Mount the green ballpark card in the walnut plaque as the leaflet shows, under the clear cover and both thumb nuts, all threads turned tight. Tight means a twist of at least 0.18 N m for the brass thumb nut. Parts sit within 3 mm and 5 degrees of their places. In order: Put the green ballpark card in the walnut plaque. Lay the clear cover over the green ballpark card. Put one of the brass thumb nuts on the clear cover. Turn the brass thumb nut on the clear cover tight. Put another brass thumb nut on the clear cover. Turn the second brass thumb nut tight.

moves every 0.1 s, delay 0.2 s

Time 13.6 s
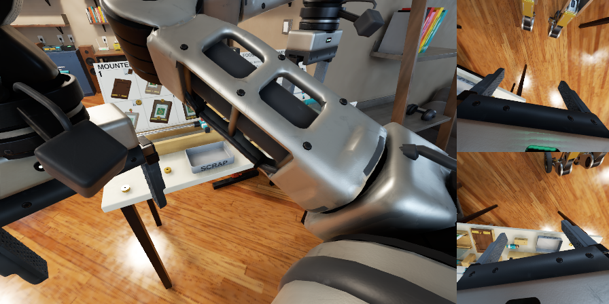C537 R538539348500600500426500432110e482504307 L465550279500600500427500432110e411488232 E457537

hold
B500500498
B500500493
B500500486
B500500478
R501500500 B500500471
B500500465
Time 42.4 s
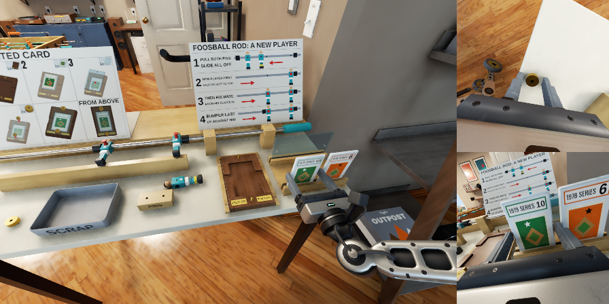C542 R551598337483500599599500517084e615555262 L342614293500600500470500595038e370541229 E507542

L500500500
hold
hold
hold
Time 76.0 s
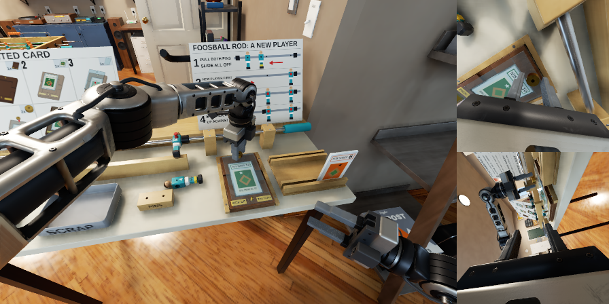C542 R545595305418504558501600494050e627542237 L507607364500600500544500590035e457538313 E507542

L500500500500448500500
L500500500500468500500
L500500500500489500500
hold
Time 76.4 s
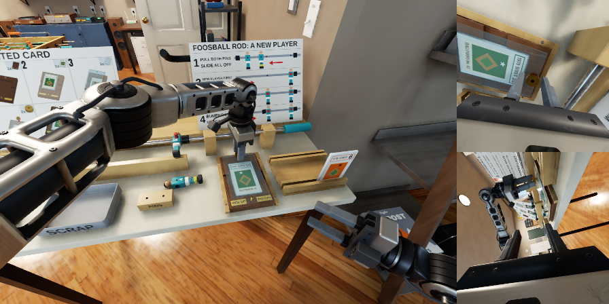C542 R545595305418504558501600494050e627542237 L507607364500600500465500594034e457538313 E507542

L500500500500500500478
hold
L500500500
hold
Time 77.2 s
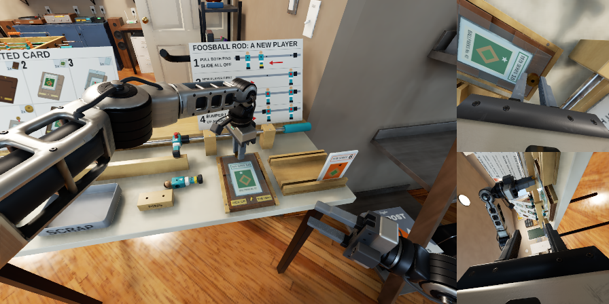C542 R545595305418504558501600494050e627542237 L507607364500600500462500593025e457538313 E507542

L500501500500555500500
L500501500500555500500
L500501499500556500500
L500501499500556500500
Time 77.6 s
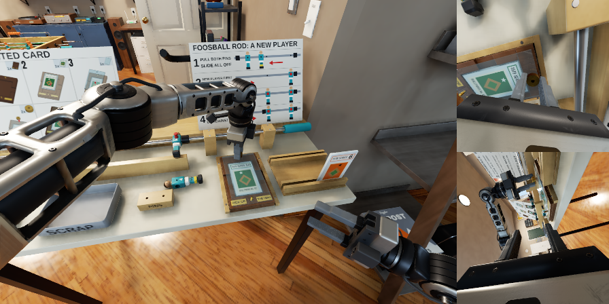C542 R545595305418504558501600494050e627543237 L507607364500600500539500592025e457539313 E507542

L500501499500556500500
R500500500 L500501499500555500500
L500501499500555500500
L500501499500556501500
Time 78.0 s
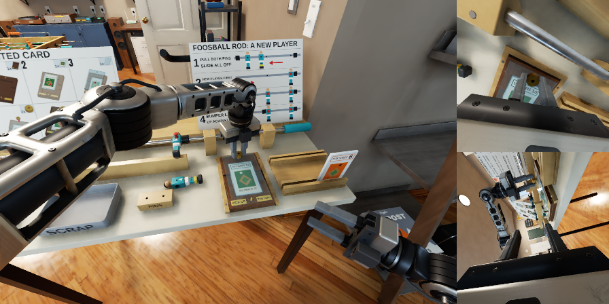C542 R545595305418504558501600493050e627542237 L507607364500600500595500532025e457539313 E507542

L500501499500556501500
L500501499500556501500
L500501499500555500500
L499501499500555500500
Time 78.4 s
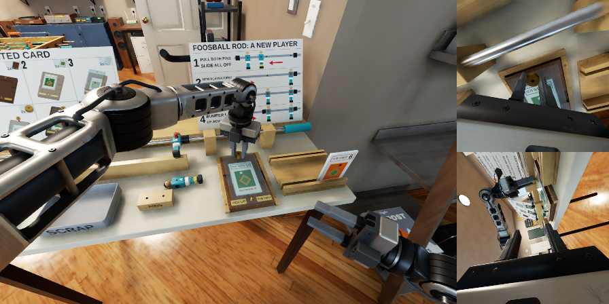C542 R545595305418504558501600493050e627542237 L507607364500600500587500451025e457539313 E507542

L499501499500556501500
L499501499500556501500
L499501500500555501500
L499501500500555500500
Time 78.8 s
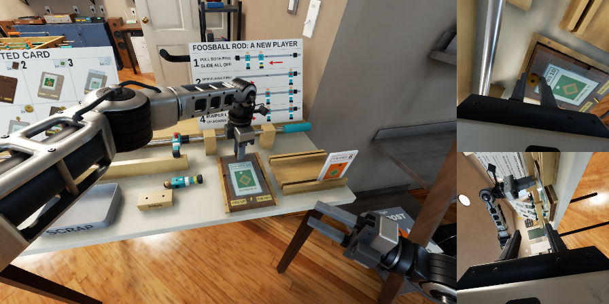C542 R545595305418504558501600493050e627543237 L507607364500600500522500402025e457540313 E507542

L499501500500556500500
L499501500500556500500
L499501500500555500500
L499501500500555500500
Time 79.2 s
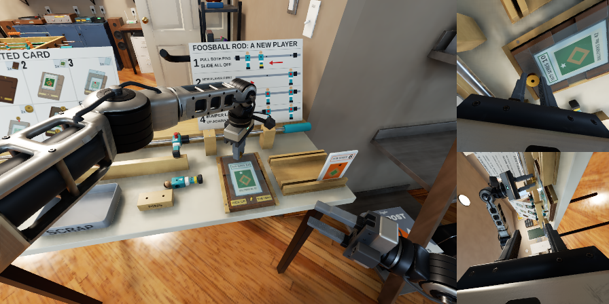C542 R545595305418504558501600494050e627543237 L507607364500600500442500419025e457540313 E507542

L500501500500556500500
L500501500500556500500
L500501500501548500510
L500501500501509500500
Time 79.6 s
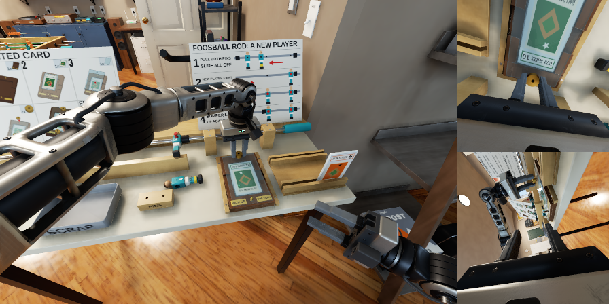C542 R545595305418504558501600494050e627543237 L507607364500600500401500489025e457541313 E507542

L500500500500467500500
L500499500500448500500
L500499501500445500500
L500500501500444500500
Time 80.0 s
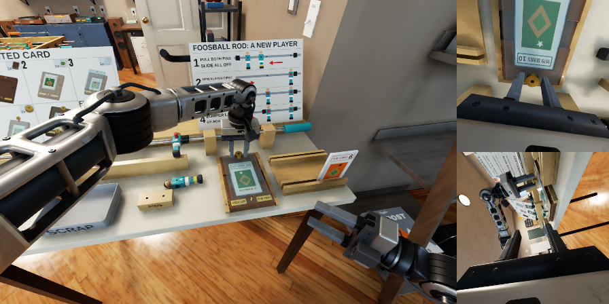C542 R545595305418504558501600493050e627543237 L507608364500600500401500483035e457541313 E507542

L501500500500444500500e502497500
L500500499500445500500
L500499500500445500500
L500500500500444499500
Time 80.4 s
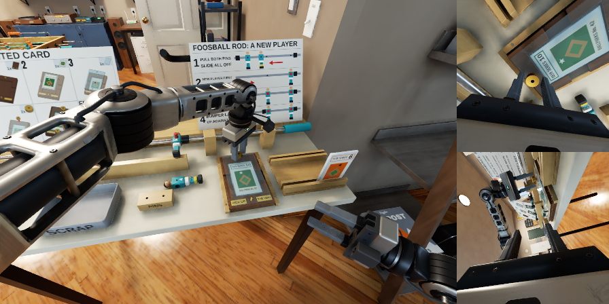C542 R545595305418504558501600493050e627542237 L507608364500600500446500416035e457540313 E507542

L500500500500444500500
L500500500500445500500
L500500500500445500500
L500500500500444500500
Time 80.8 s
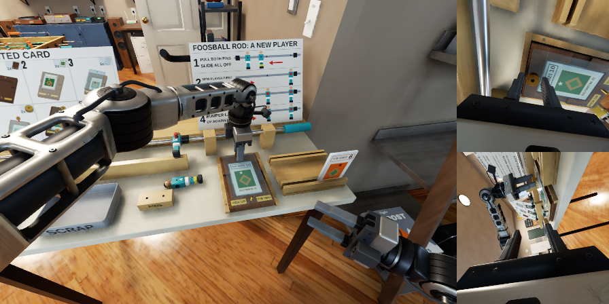C542 R545595305418504558501600494050e627542237 L507607364500600500527500404035e457540313 E507542

L500500500500444500500
L500500500500445500500
L500500500500445500500
L500500500500445500500
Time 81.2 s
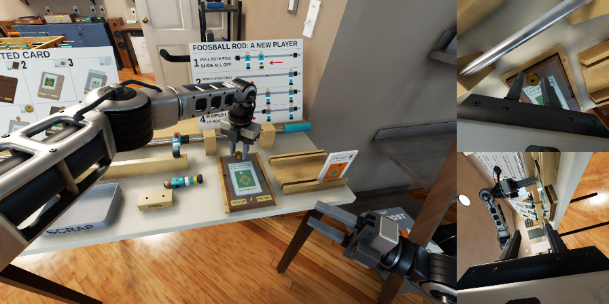C542 R545595305418504558501600494050e627542237 L507607364500600500590500456035e457539313 E507542

L500500500500445500500
L500500500500444500500
L500500500500444500500
L500500500500445500500e501495500
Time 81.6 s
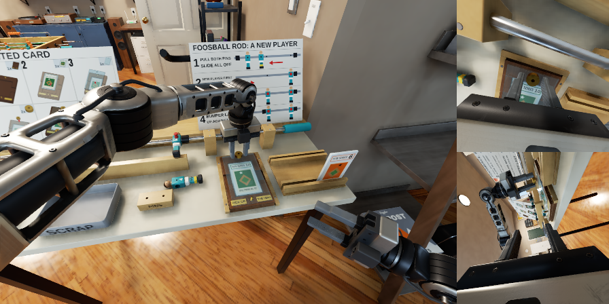C542 R545595305418504558501600494050e627542237 L507607364500600500593500536035e457539313 E507542

L500500500500445500500
L500500500500444500500
L500501500499444500500
L500500500500445500500
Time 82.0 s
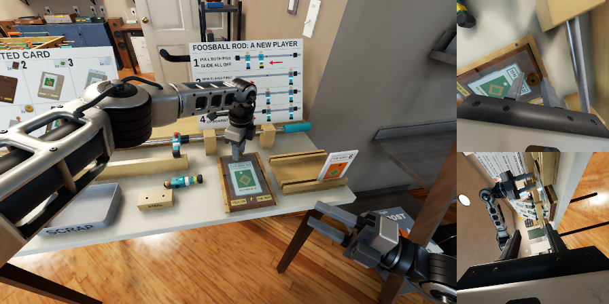C542 R545595305418504558501600494050e627542237 L507607364500600500535500594035e457538313 E507542

L500500499500449500500
L500500500500468500500
L500500500500488500500
hold
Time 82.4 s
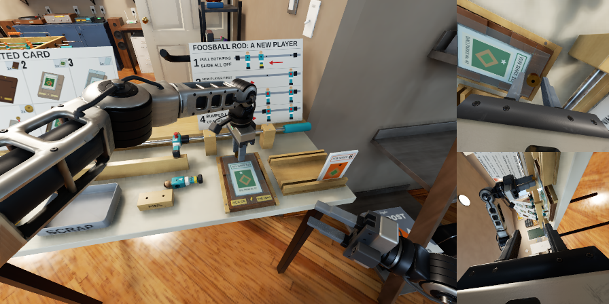C542 R545595305418504558501600494050e627542237 L507607364500600500460500592035e458538313 E507542

hold
L500500500500501500478
hold
L500500500
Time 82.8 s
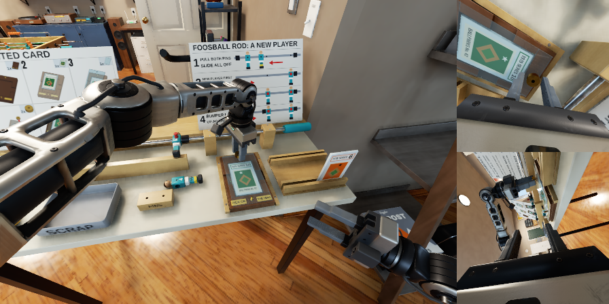C542 R545595305418504558501600494050e627542237 L507607364500600500456500590034e458538313 E507542

hold
L500500500500504500500
L500500500500523500500
L500500500500544500500
L500500500500553500500
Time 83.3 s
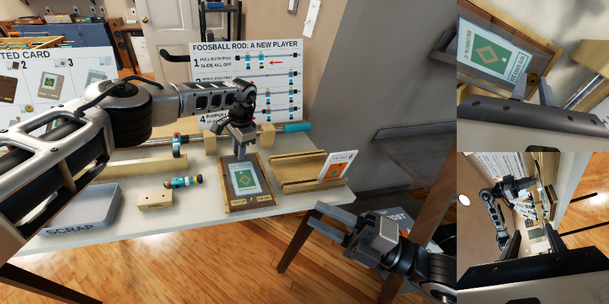C542 R545595305418504558501600494050e627542237 L507607364500600500462500593025e458538313 E507542

L500500500500555500500
L500500500500556500500
L500500500500556500500
L500500500500555500500
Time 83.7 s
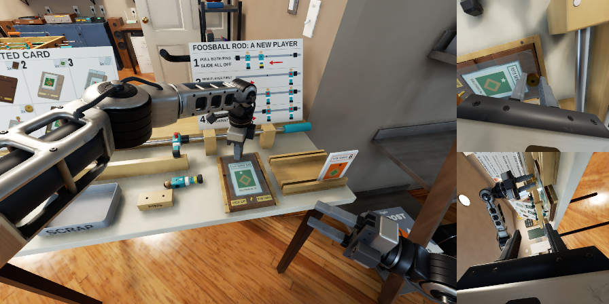C542 R545595305418504558501600493050e627542237 L507608364500600500540500592025e457538313 E507542

L500500500500555500500
L500500500500555500500
L500500500500556500500
L500500500500556500500
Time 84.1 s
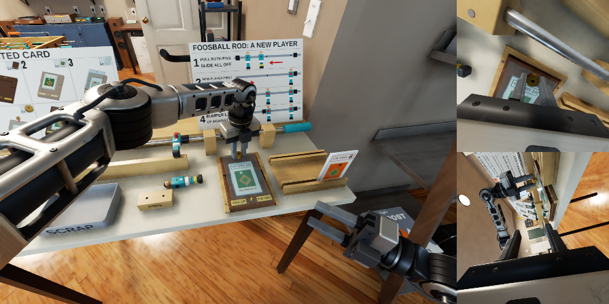C542 R545595305418504558501600493050e627542237 L507608364500600500595500532025e457539313 E507542

L500500500500556500500
L500500500500555500500
L500500500500555500500
L499500500500556500500
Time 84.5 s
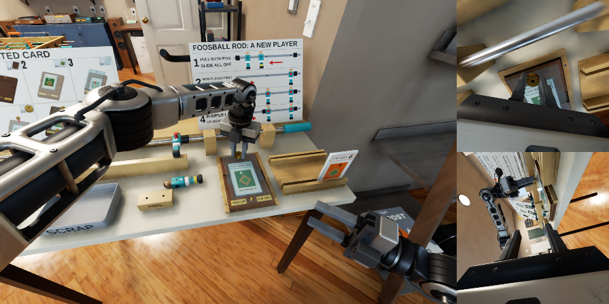C542 R545595305418504558501600494050e627542237 L507608364500600500587500451025e457539313 E507542

L499500500501556500500
L499500500501555500500
L499500500500555500500
L499500500500556501500
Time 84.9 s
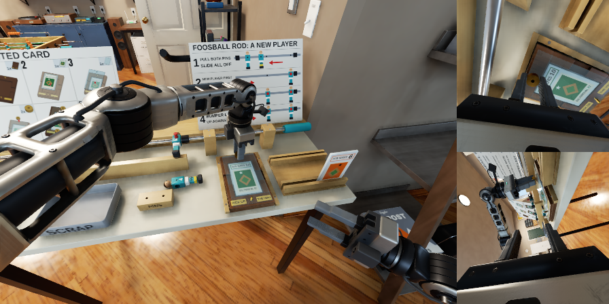C542 R545595305418504558501600493050e627542237 L507608364500600500522500402025e457540313 E507542

L499500500500556501500
L500500500500555500500
L500500500500555500500
L500500500500556500500
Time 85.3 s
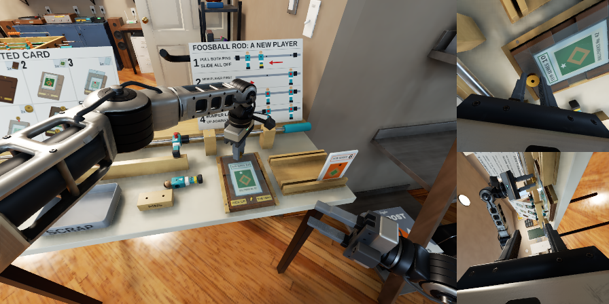C542 R545595305418504558501600494050e627542237 L507608364500600500442500418025e457540313 E507542

L500500500500556500500
L500501500500555500500
L500501500500548500510
L500500500500509500509
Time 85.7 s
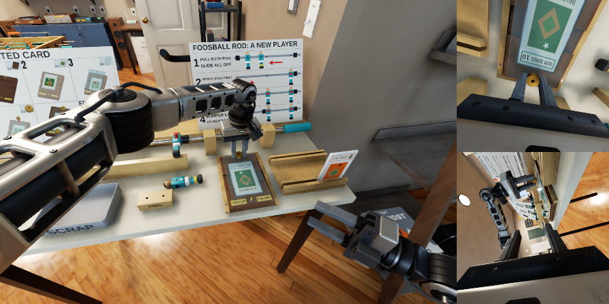C542 R545595305418504558501600494050e627542237 L507608364500600500401500488025e457540313 E507542

L500500500500468500500
L500500500500448500500
L500500500500444500500
L500500501500444500500
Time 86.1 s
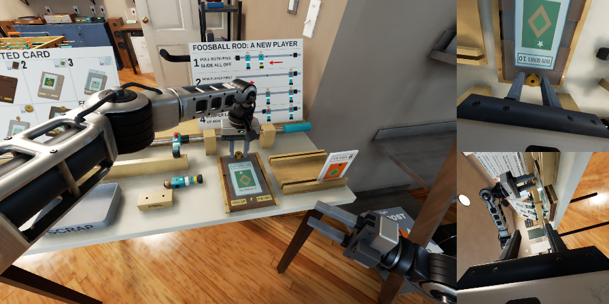C542 R545595305418504558501600494050e627542237 L507608364500600500401500484034e457541313 E507542

L500500501501445500500
L500500500500445500500
L500499500500444500500
L500500500500444500500
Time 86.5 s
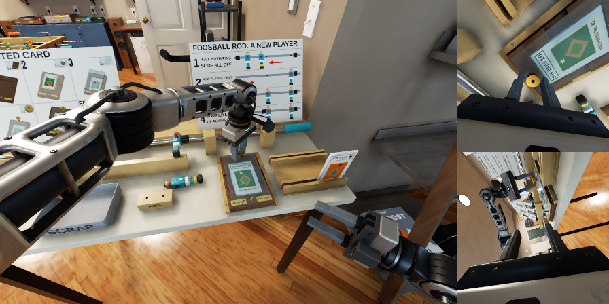C542 R545595305418504558501600494050e627542237 L507608364500600500446500416034e457541313 E507542

L500500500500445500500
L500500500500445500500e500496500
L500500500500445500500
L500500499500445500500
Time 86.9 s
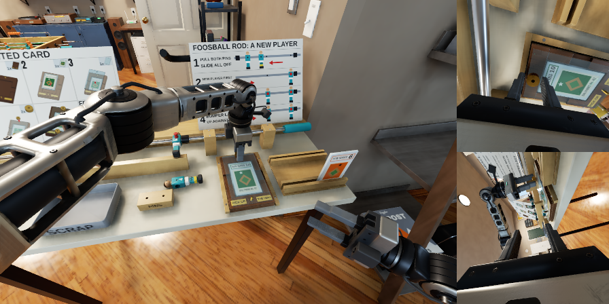C542 R545595305418504558501600494050e627542237 L507608364500600500527500404034e457540313 E507542

L500500499500444500500
L500500500500444500500
L500500500500445500500
L500500500500445500500
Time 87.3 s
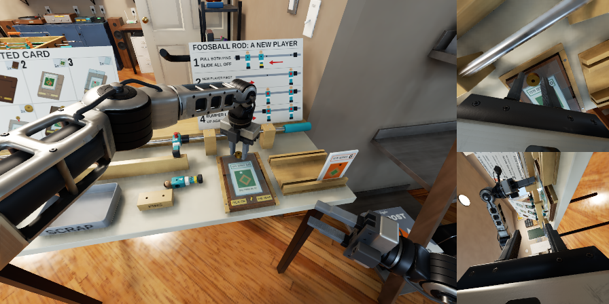C542 R545595305418504558501600493050e627542236 L507608364500600500590500456034e457539313 E507542

L500500500500444500500
L500500500500444500500
L500500500500445500500
L500500500500445500500
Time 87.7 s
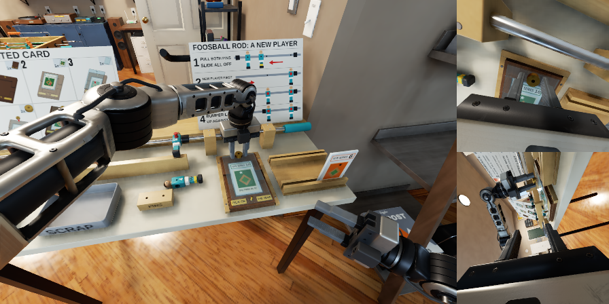C542 R545595305418504558501600494050e627542236 L507608364500600500593500537034e457539313 E507542

L500500500500444500500
L500500500500444500500
L500500500500449500500
L500500500500468500500
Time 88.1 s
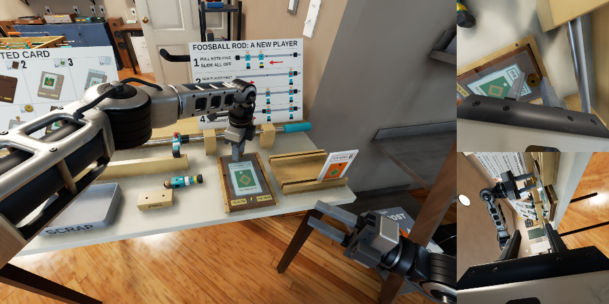C542 R545595305418504558501600494050e627542236 L507608364500600500535500594034e457538313 E507542

hold
hold
L500500500500500500479
hold
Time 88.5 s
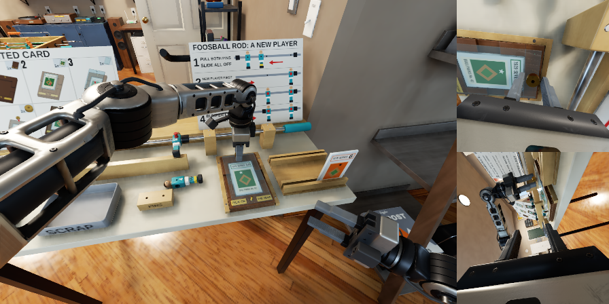C542 R545595305418504558501600494050e627542237 L507608364500600500496500600034e457538313 E507542

hold
hold
L500500500500504500500
L500500500500523500500
L500500500500544500500
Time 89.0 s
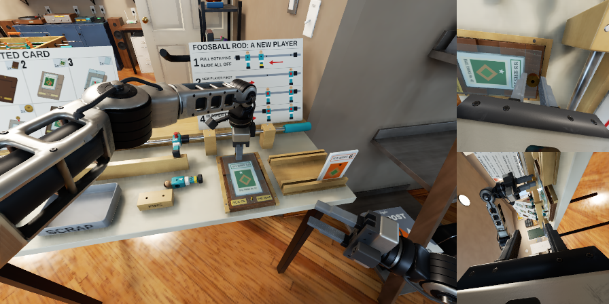C542 R545595305418504558501600494050e627542237 L507608364500600500497500600025e457538313 E507542

L500500500500554500500
L500500500500555500500
L500500500500555500500
L500500499500556500500
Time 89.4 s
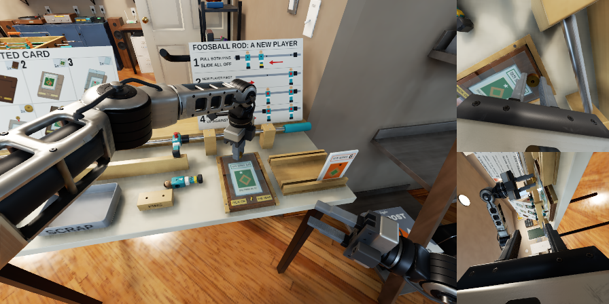C542 R545595305418504558501600493050e627542236 L507608364500600500558500582025e457539313 E507542

L500500499500556500500
L500500499500556500500
L500500500500555500500
L500500500500555500500
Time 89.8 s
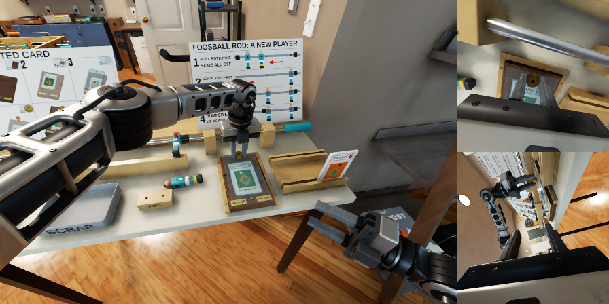C542 R545595305418504558501600493050e627542236 L507608364500600500599500511025e457539313 E507542

L500500500500556500500
L499500500500556500500
L499500500500555500500
L499500500501555500500
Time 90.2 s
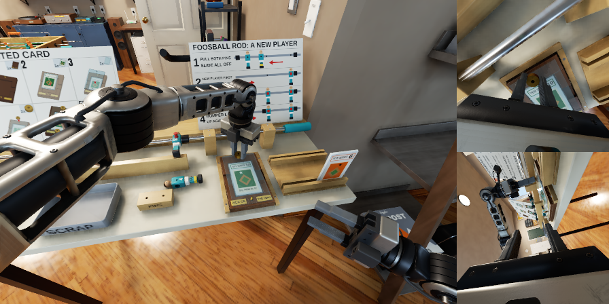C542 R545595305418504558501600494050e627542236 L507608364500600500575500434025e457540313 E507542

L499500500501556500500
L499500500500556500500
L499500500500555501500
L499500500500555501500
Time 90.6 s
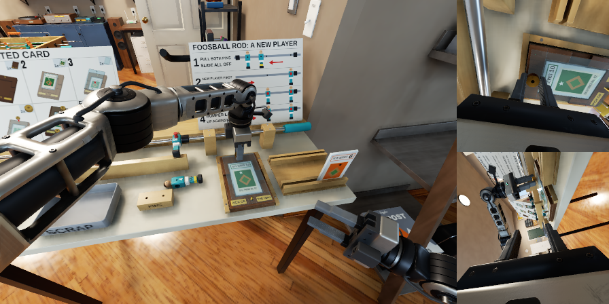C542 R545595305418504558501600493050e627542236 L507608364501600500501500400025e457540313 E507542

L499500500500555500500
L499500501500554500500
L499500501500548500500
L500500500500539500500
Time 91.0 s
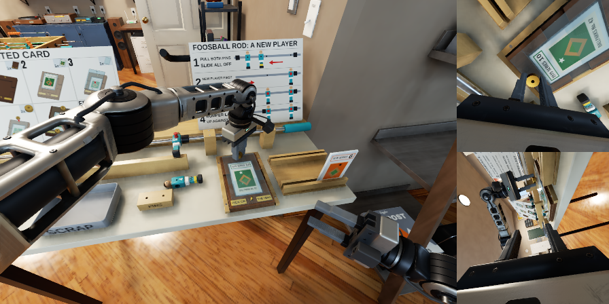C542 R545595305418504558501600494050e627542236 L507608364500600500427500431025e457540313 E507542

L500500499500523500500
L500500499500508500500
hold
hold
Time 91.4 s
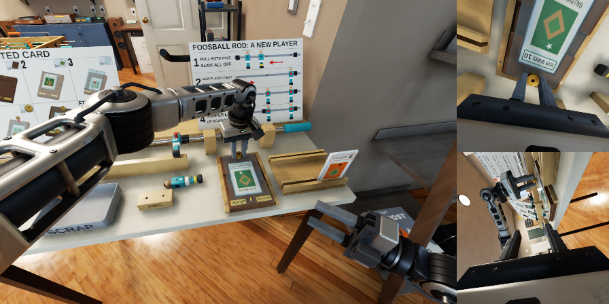C542 R545595305418504558501600494050e627542236 L507608364500600500404500471024e457541313 E507542

L500500500500518500500
L500500500500533500500
L500500500500525500500
L500500500500510500517
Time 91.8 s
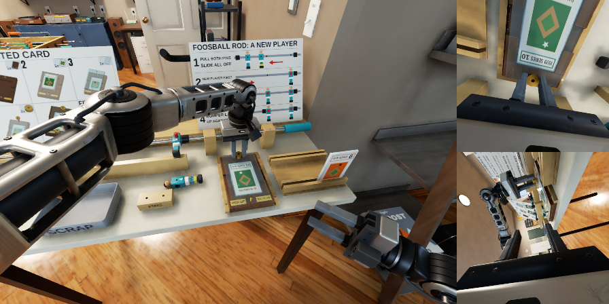C542 R545595305418504558501600494050e627542237 L507608364500600500401500488023e457541313 E507542

hold
hold
hold
L500498500
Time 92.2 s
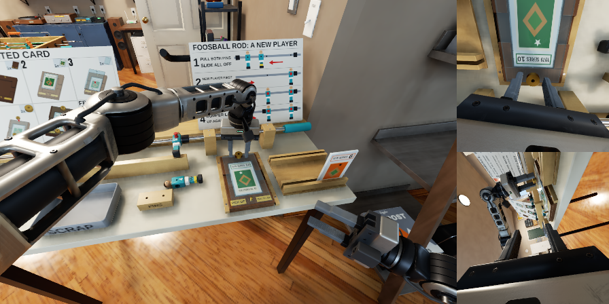C542 R545595305418504558501600494050e627542237 L507608364500600500400500503041e457541313 E507542

L500486500
L499473499
L493464497500498500500
L485463495500495500500
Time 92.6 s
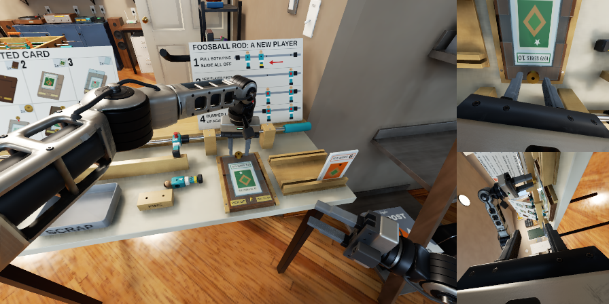C542 R545595305418504558501600493050e627542236 L507604364500600500400500504041e457539313 E507542

L471472490500491500500e460479503
L457484484500487500500e444482499
L449494481500484500500e440490495
L448499480499484500500
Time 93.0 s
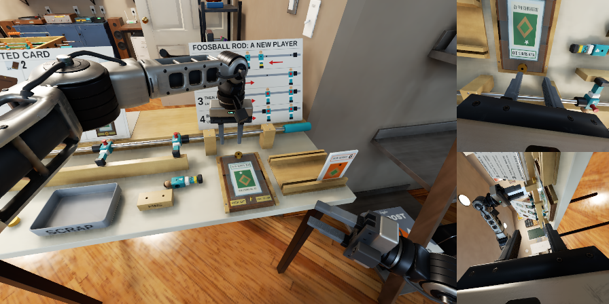C542 R545595305418504558501600494050e627542237 L497590360500600501400500494041e445531315 E507542

L448501480499484500500
L447501480499484500500
L447501481499484500500
L447501481499484500500
